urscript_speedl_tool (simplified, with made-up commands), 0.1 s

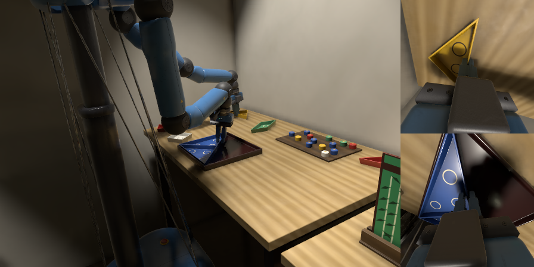R 50 451 1198, -12 99 4, 94 13 -31, 13. L 176 460 1642, 10 99 6, -83 11 -55, 2. Base. Camera 485, -3 33 94, 100 9 0

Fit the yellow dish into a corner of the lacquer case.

right: speedl(in_tool([-0.014, 0.018, -0.083, 0.00, 0.00, 0.00]), a=5)
right: rq_move(221)
left: speedl(in_tool([0.023, 0.008, -0.105, -0.03, 0.01, 0.05]), a=5)
left: rq_move(255)
set_base([0.000, 0.000, 0.00])
